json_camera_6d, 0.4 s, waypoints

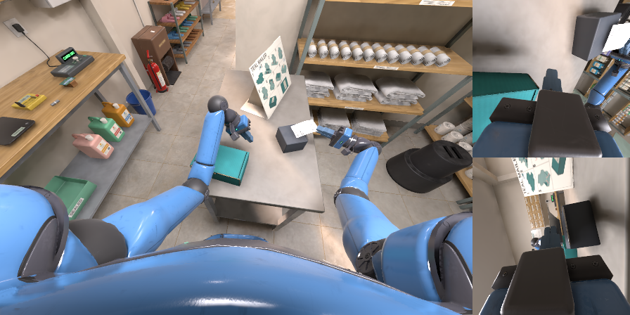R 395 -134 751, -84 -45 29, 0 55 84, 0. L 64 -87 723, 59 45 67, 81 -27 -53, 0. Base. Camera 669, 0 -54 -84
{"right": {"position": [0.395, -0.134, 0.751], "rotation": [0.537, -0.707, 0.459, 0.002, 0.545, 0.838], "gripper": 0.000}, "left": {"position": [0.064, -0.087, 0.723], "rotation": [0.058, -0.853, 0.519, 0.808, -0.265, -0.526], "gripper": 0.000}, "base": [0.000, 0.000, 0.000]}

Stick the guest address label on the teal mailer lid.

{"right": {"position": [0.396, -0.160, 0.709], "rotation": [0.538, -0.708, 0.458, 0.001, 0.544, 0.839], "gripper": 0.000}, "left": {"position": [0.065, -0.087, 0.723], "rotation": [0.058, -0.853, 0.519, 0.808, -0.265, -0.526], "gripper": 0.000}, "base": [0.000, 0.000, 0.000]}
